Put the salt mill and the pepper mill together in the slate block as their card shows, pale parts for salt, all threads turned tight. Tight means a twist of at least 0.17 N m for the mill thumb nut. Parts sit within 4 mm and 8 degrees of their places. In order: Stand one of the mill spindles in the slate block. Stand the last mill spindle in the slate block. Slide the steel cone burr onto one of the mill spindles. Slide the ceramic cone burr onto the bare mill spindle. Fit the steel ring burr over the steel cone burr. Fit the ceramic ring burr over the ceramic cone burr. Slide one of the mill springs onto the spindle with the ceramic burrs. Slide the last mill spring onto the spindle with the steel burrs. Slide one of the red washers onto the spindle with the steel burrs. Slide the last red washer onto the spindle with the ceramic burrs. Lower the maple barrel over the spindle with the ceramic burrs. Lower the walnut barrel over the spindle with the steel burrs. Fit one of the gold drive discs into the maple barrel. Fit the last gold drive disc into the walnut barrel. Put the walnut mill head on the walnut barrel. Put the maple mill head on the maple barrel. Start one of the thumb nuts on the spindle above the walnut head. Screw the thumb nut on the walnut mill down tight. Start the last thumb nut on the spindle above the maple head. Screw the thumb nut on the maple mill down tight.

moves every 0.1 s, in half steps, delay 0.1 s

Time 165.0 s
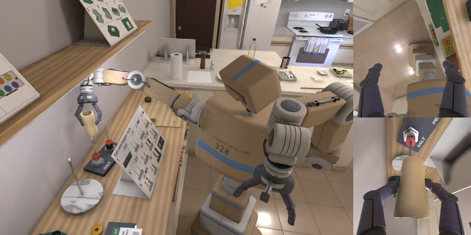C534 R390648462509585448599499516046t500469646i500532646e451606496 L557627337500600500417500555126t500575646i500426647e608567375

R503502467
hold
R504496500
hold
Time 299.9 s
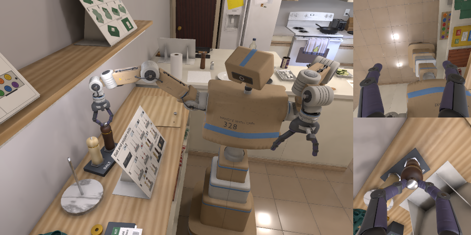C534 R399667489500600500590500544017t500483645i500516646e465596501 L610635402500600500402500520126t500575646i500426647e645575456

R504496501500606500500
R503498503500610500500
R503498503500610500500
R504498501500608500500
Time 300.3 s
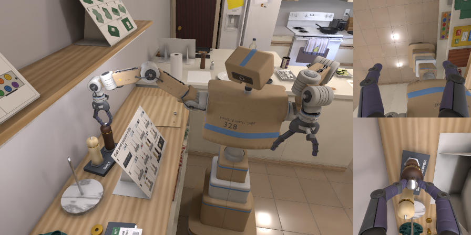C534 R398667489500600500596500471017t500483645i500516646e465596501 L610635402500600500402500520126t500575646i500426647e645575456

R504498501501608499500
R503498503501608499500
R503498503500610500500
R503498503501608501500
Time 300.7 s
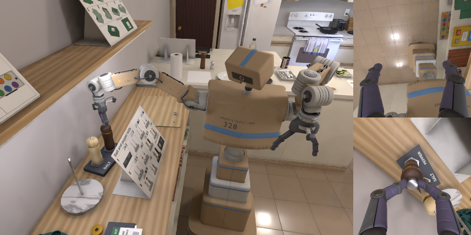C534 R399667489500600500549499413017t500483645i500516646e463598500 L610635402500600500402500520126t500575646i500426647e645575456

R503498503500610500500
R503498503500598500500
R503498503501580499500
R504498501501554499500
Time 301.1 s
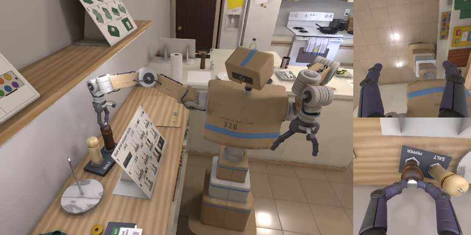C534 R398667489500600499477499403017t500483645i500517646e461602499 L610635402500600500402500520126t500575646i500426647e645575456

R504498501500524500500
hold
hold
R503498503500524500500
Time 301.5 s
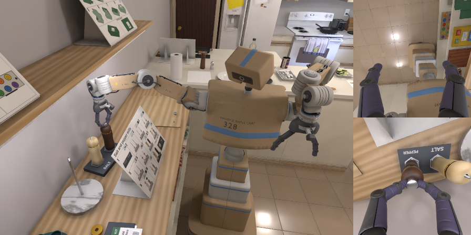C534 R399667489500600500454500411017t500483645i500517646e460604497 L610635402500600500402500520126t500575646i500426647e645575456

R503498503500544500500
R503498503500536500500
hold
hold
